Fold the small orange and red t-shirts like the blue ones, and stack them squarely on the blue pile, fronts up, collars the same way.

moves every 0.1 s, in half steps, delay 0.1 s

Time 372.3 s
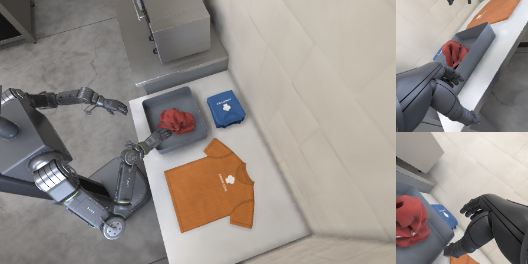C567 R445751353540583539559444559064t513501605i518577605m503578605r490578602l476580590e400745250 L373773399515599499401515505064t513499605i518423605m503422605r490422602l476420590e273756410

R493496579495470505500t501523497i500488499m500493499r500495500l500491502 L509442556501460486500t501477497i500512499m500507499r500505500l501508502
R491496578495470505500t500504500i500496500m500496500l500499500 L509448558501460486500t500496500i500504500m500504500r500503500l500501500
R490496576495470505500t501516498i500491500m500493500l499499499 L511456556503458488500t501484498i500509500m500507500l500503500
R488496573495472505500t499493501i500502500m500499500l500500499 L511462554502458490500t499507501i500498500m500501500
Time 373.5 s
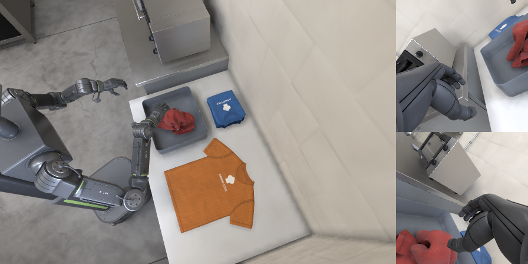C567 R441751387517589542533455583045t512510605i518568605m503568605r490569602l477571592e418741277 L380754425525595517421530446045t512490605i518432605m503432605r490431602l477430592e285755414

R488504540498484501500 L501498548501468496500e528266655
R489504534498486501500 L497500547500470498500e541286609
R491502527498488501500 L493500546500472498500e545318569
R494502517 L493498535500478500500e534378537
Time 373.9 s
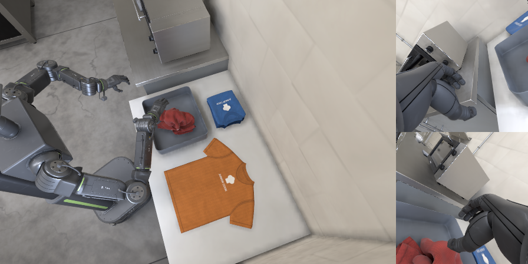C567 R439752394512590541525457587045t512510605i518568605m503568605r490569602l477571592e420740283 L383753430525594523431534435046t513490605i518432605m503432605r490431602l477430592e289722441

R496498509 Le520430517
hold
hold
hold
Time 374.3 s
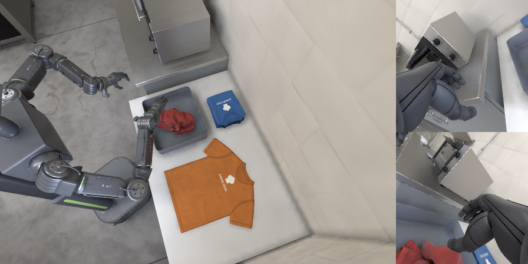C567 R438753397510591541522458588045t512510605i518568605m503568605r490569602l477571592e420739286 L383753435523594525438534429046t513490605i518432605m503432605r490431602l477430592e293707445

L498498500
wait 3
R497498497
hold
hold
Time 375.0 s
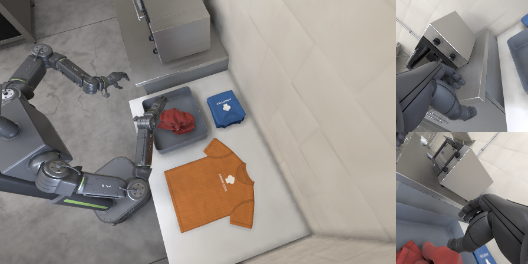C567 R438753397510591541522458588045t512510605i518568605m503568605r490569602l477571592e420739286 L383753435522594525438533429046t513490605i518432605m503432605r490431602l477430592e293706445

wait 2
Re487516509
Re471536518
Re454554528
Re444562536
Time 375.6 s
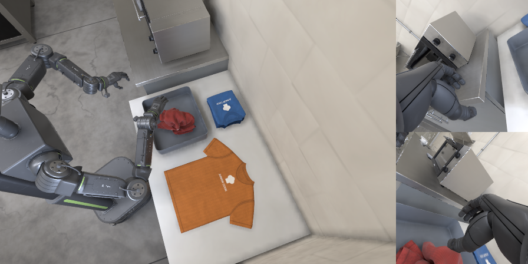C567 R438753397510591541522458588045t512510605i518568605m503568605r490569602l477571592e417743287 L383753435522594525438533429046t513490605i518432605m503432605r490431602l477430592e293706445

Re453550532
hold
hold
hold
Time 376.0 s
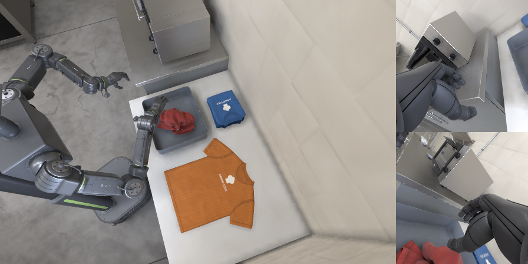C567 R438753397510591541522458588045t512510605i518568605m503569605r490569602l477571592e412749291 L382753435522594525438533429046t513490605i518432605m503432605r490431602l477430592e293707445

hold
hold
B504498495
B511495485
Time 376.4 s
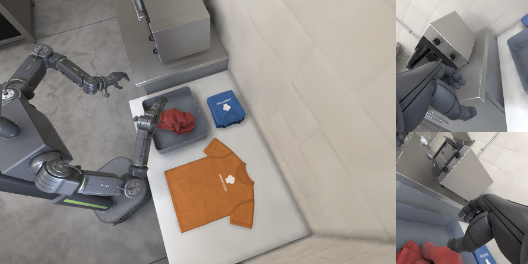C567 R438753396511591541523458588045t512510605i518568605m503569605r490569602l477571592e411749291 L383753435522594525438534429046t513490605i518432605m503432605r490431602l477430592e294707446

B520490472
B528485459
B535481448
B541477439
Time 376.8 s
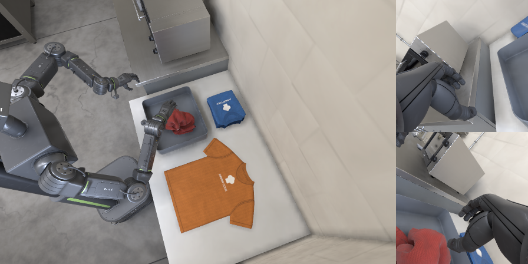C567 R454753388514591540530458585045t512510605i518568605m503569605r490569602l477571592e417749286 L402753431525594523432534435046t513490605i518432605m503432605r490431602l477430592e310707448

B547474431
B551471425
B554469420
B555467418
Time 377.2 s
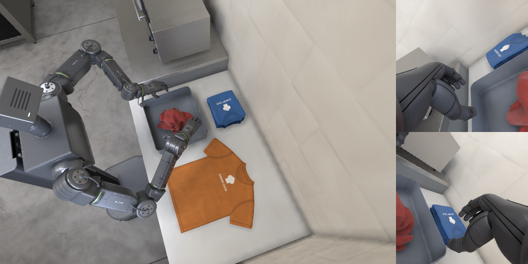C567 R491753357523591536549458576045t512510605i518568605m503569605r490569602l477571592e433749265 L450753411529594517419533452046t513490605i518432605m503432605r490431602l477430592e369707448

B556467417
B555468418
B552470422
B548472428
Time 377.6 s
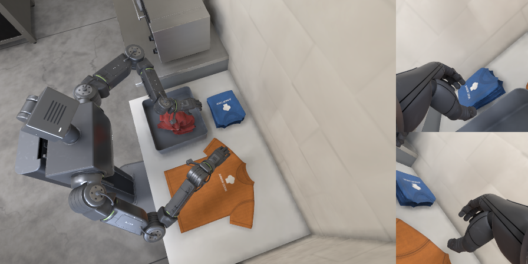C567 R518753323529591530563458565045t512510605i518568605m503569605r490569602l477571592e441749248 L489753384532594511411533470046t513490605i518432605m503432605r490431602l477430592e410707440

B544475435
B538479444
B531484454
B523488466
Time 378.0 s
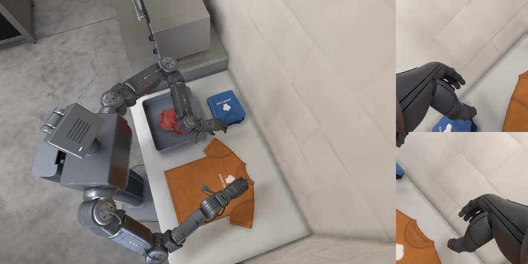C567 R535753289534591525574458553045t512510605i518568605m503569605r490569602l477571592e446749228 L518753355533594505407533486046t513490605i518432605m503432605r490431602l477430592e452707422

B515492478
hold
hold
hold
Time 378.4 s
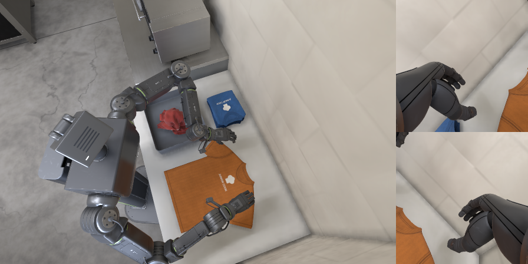C567 R539753279536591523576457549045t512510605i518568605m503569605r490569602l477571592e447749220 L525753345533594503406533491046t513490605i518432605m503432605r490431602l477430592e467707414

hold
hold
hold
hold
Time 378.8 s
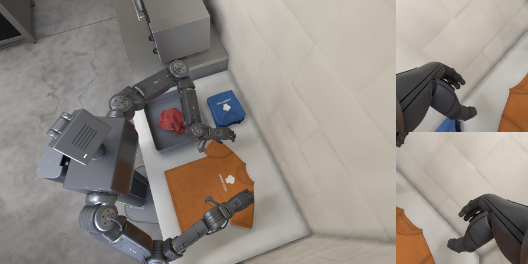C567 R539753280536591523576458549045t512510605i518568605m503569605r490569602l477571592e447749221 L525753346533594503406533491046t513490605i518432605m503432605r490431602l477430592e466707414

L496498499
hold
hold
hold
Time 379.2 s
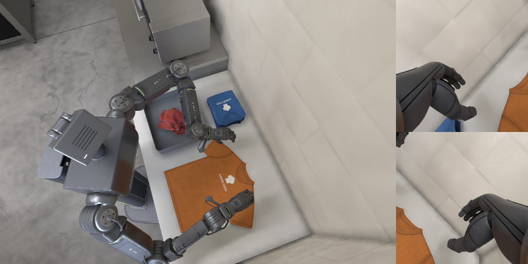C567 R539753279536591523576458549045t512510605i518568605m503569605r490569602l477571592e447749220 L525753345533594503406533491046t513490605i518432605m503432605r490431602l477430592e466707414

R504512499497498503500 L500512498499498504500
R510528500494496509500 L503528497498496508500
R518550500488494516500 L507550496499494514500
R527568500485492521500 L512568495497492520500
R531580501482490522500 L514580495497490522500
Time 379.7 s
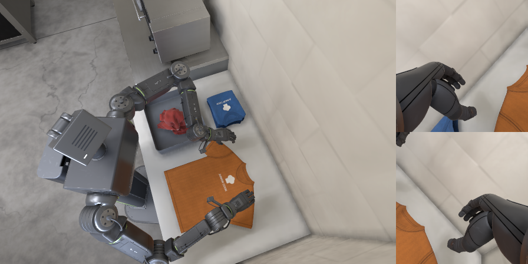C567 R540756279532592521577462551045t512510605i518568605m503569605r490569602l477571592e448749221 L525756345530595503405530489046t513490605i518432605m503432605r490431602l477430592e467708413

R533584502482490524500 L514586493496488524500e520528468
R533586502480488524500 L514588493496488524500e521526466
R533586500479490526500 L514588493496490526500
R533588500479490526500 L514586493496490526500
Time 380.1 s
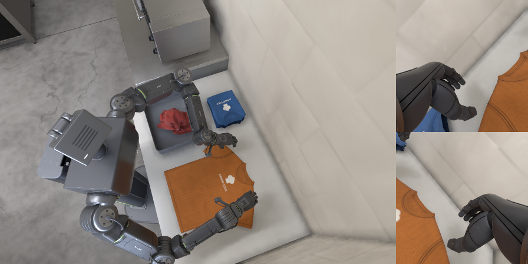C567 R545771279517598512578479559045t512510605i518568605m503569605r490569602l477571592e457745227 L528771344516599503403516482046t513490605i518432605m503432605r490431602l477430592e471713407

R533586502481490526500 L514584493494490523500
R527574500483490520500 L512572495495490519500
R520558501486492517500 L509558496496492516500
R510534500 L503536497
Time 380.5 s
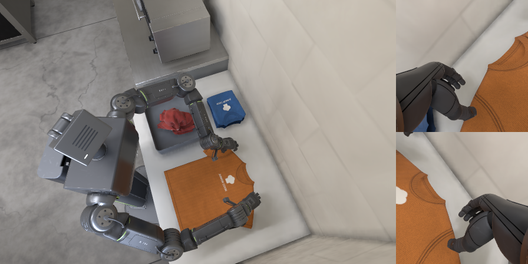C567 R550785279503600503576496565045t512510605i518568605m503569605r490569602l477571592e464741235 L530784343503600500403503477046t513490605i518432605m503432605r490431602l477430592e472718402

hold
R500504500
hold
hold
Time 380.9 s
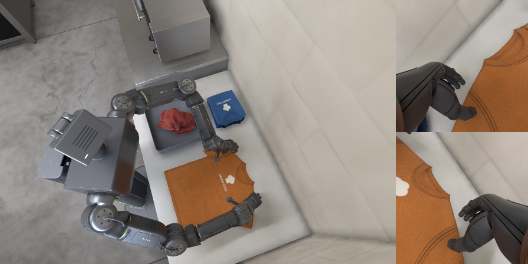C567 R551788279500600500575500566045t512510605i518568605m503569605r490569602l477571592e466740237 L530788343500600500403500476046t513490605i518432605m503432605r490431602l477430592e473719401

hold
R498508500 L500508500
R496518499 L498518500
R496526499 L498526500
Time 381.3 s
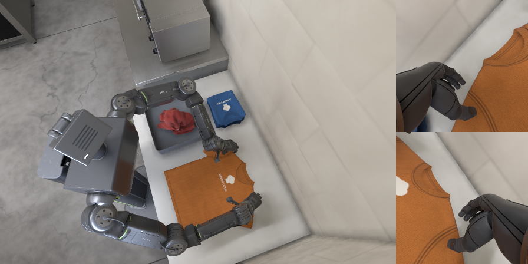C567 R551789279500600500575500566045t512510605i518568605m503569605r490569602l477571592e466741237 L530789343500600500403500476046t513490605i518432605m503432605r490431602l477430592e472720400

R498528500 L498530500
R498528500 L498530500e503508488
R498530500 L498528500
R498530500 L498528500
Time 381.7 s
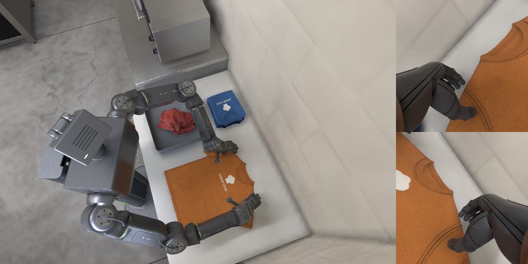C567 R551794279500600500575500566045t512510605i518568605m503569605r490569602l477571592e465741239 L530794343500600500403500476046t513490605i518432605m503432605r490431602l477430592e473722399

R496528499 L498528500
R496520499 L498520500
hold
hold
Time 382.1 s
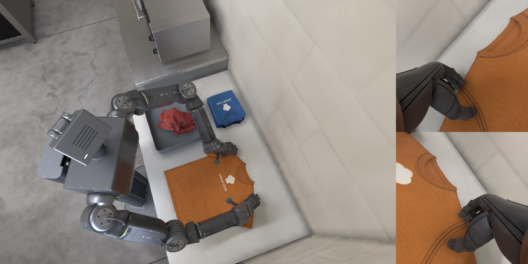C567 R551798279500600500575500566045t512510605i518568605m503569605r490569602l477571592e465742240 L530797343500600500403500476046t513490605i518432605m503432605r490431602l477430592e472723398

hold
hold
R498502500 L498504500
R498506500 L498508500
hold
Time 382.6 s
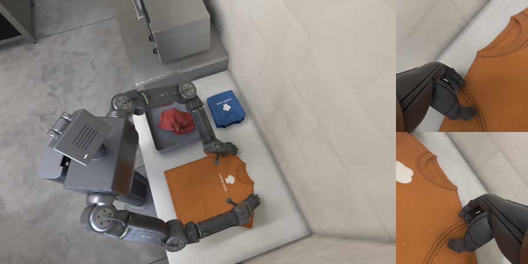C567 R551798279500600500575500566045t512511604i518568605m503569605r490569602l477571592e465742240 L530798343500600500403500476046t513490604i518432605m503432605r490431602l477430592e472723398

hold
Lt500501500
hold
Rt501499500
hold
Rt501503500i500497500m500498500r500497500l500497500 Lt500497500i500503500m500502500r500503500l500502500
Rt500505500i500495500m500496500r500495500l500495500 Lt500495500i500505500m500504500r500505500l500505500
Rm500495500r500495500l500495500 L498504500m500504500r500505500
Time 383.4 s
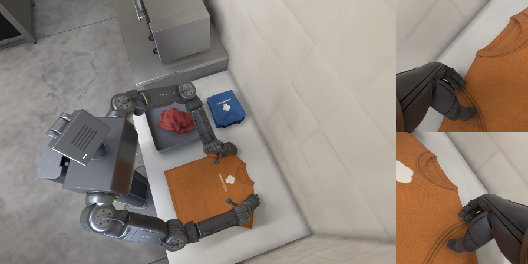C567 R551798279500600500575500566045t512511604i518568605m503568605r490569602l477570592e466741241 L530798343500600500403500475045t512490604i518432605m503432605r490432602l477430592e472724398

Rt500505500i500495500m500496500r500495500l500495500 Lt500495500i500505500m500504500r500505500l500504500
Rt500504500i500495500m500496500r500495500l500495500 Li500505500m500504500r500505500l500504500
Rt500504500i500495500m500496500r500495500l500495500 Lt500495500i500505500m500504500r500505500l500504500
Rt500504500i500495500m500496500r500495500l500495500 Li500505500m500504500r500505500l500504500
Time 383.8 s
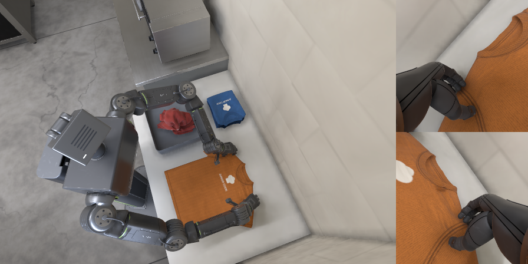C567 R551798279500600500575500566036t512514604i518563605m503563605r490562602l477563592e466741241 L530798342500600500403500476038t512487604i518437605m503437605r490438602l477436592e472724398

Rt500505500i500494500m500496500r500495500l500495500 L498504501t500495500i500505500m500504500r500505500l500505500
Ri500494500m500496500r500495500l500495500 Lt501495500i500505500m500504500r500505500
Rt500505500i500494500m500496500r500495500l500495500 Lt501495500i500505500m500504500r500505500l500505500
R498504500t500505500i500494500m500496501r500495500l500495500 Lt500495500i500506500m500504500r500505500l500505500
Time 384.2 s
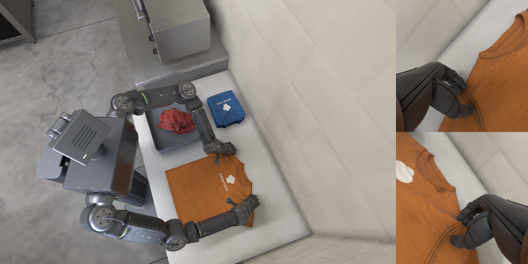C567 R551798279500600500575500566027t512518605i518557606m503558605r490556602l477557592e466741241 L530798343500600500403500476030t512484604i518442605m504442605r490444602l477442592e472724398

Rt500505500i500494500m500496501r500495500l500495500 Lt500495500i500506500m500504501r500505500l500505500
Rt501506500i500493500m500495500r500494500l500495500 Lt500495500i500506500m500504501r500505500l500505500
Rt501506500i500493500m500494500r500494500l500495500 Lt500494500i500506500m500505500r500505500l500505500
Rt500506500i500493500m500494500r500494500l500495500 Lt500494500i500507500m500506500r500506500l500505500
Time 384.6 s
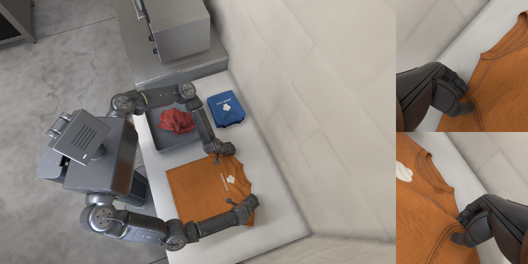C567 R551798279500600500575500566017t512523605i518551606m504553606r490550602l477550592e466741241 L530797343500600500403500476021t512481605i518448606m504447606r490451602l477448592e472723398

Rt500506500i500492499m500494500r500494500l500495500 Lt500493500i500507500m500506500r500506500l500505500
Rt500506499i500492498m500494499r500494500l501494500 Lt500493500i500507499m500505500r500506500l500505500
Rt500507500i500492498m500494500r500494499l501494500 Lt500493500i500508498m500506500r500506500l500505500
Rm500495499 Li500507498m500506500l500506500
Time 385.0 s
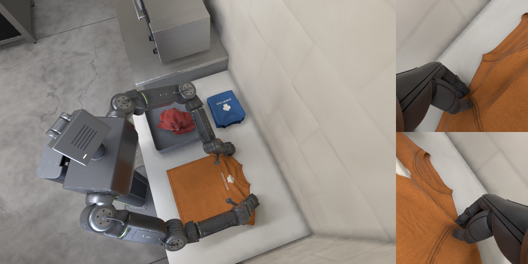C567 R551798279500600500575500566003t513528605i518543606m503545605r489541603l477543592e466741241 L530797343500600500403500476008t512476605i518456606m504454606r489458603l477455592e472723398

Rt500502499i499498499m500494499 Lt500497499m500506499
Rt501514495i498492497m500495498 Lt501485496i499506498m500503498
Rt504533484i497482492m501490495r500499500 Lt504466485i497516492m501508495
Rt507547469i497473484m501487491 Lt507452470i496524485m501512492
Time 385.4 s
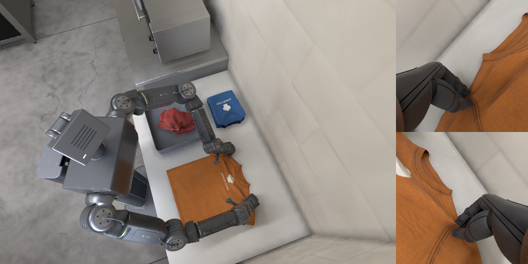C567 R551798279500600500575500566001t512528605i518543606m503542606r489539602l477540592e466741241 L530797343500600500403500476002t513474605i518459605m503458605r489462603l477460592e472723398

Rt509550463i496471482m501485490 Lt508451464i496527482m501515491
hold
Ri496471482
hold
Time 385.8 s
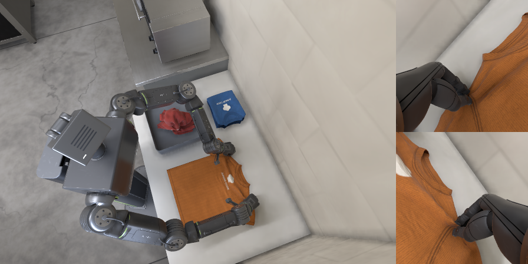C567 R551798279500600500575500566000t513530605i518543606m504543606r489540603l477540592e466741241 L530797342500600500403500476000t513471605i518458605m503458606r489462603l477460592e472724398

R498500500 L500502502t508452465i496529482
R499492498 L500492502
R499482498 L500482502
R498472500m501483490 L498474500t508452464i495529481m502516490
R496464499 L498466500
R496462499 L496464499
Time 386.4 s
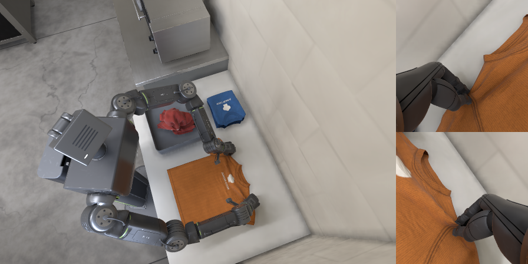C567 R551796279500600500575500566000t513530605i518543606m504543606r489540603l477540592e465741239 L530795343500600500403500475000t513471605i518458605m503458606r489462603l477460592e472722399

R496464499 L496464499
R498466500 L498466500
R498468500 L498468500
hold
